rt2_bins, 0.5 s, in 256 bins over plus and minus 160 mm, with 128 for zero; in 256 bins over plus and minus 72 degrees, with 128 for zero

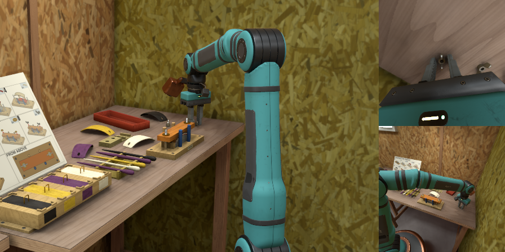R 344 -567 14, 0 0 -100, 71 70 0, 28. Camera 78 1524 590, 13 -95 -27, -99 -14 3

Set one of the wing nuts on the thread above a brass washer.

0 128 128 130 127 128 128 255
